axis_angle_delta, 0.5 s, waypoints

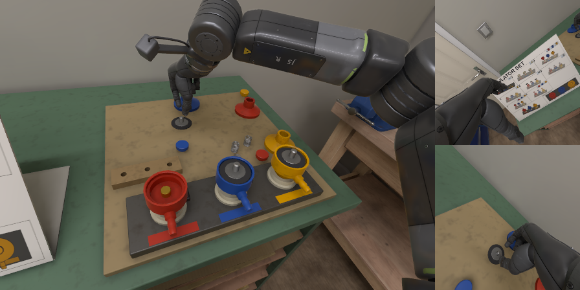R 624 -129 68, -1 0 -100, 99 17 -1, 12, tips 15 28 124, 16 66 125, 7 43 74, -10 40 66, -21 39 60. L 330 402 332, 0 0 -100, -100 0 0, 96, tips 15 12 123, 21 -106 124, 4 -106 125, -13 -107 122, -28 -104 102. Base. Head -22 30. Camera 205 -32 345, 66 -32 -68, -36 -93 9

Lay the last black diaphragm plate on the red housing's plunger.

right position: 0.1 0.0 -1.0; rotation: 0.04 -0.55 -0.84 0.6; gripper: 1.2; thumb: 0.0 0.0 0.0; index: 0.0 -0.1 0.0; middle: 0.0 0.0 0.0; ring: 0.0 0.0 -0.1; little: 0.0 0.0 0.0
left position: -0.1 0.0 0.1; rotation: 0.45 -0.88 -0.15 0.1
base: 0.0 0.0 0.0
head: 0.1 0.0
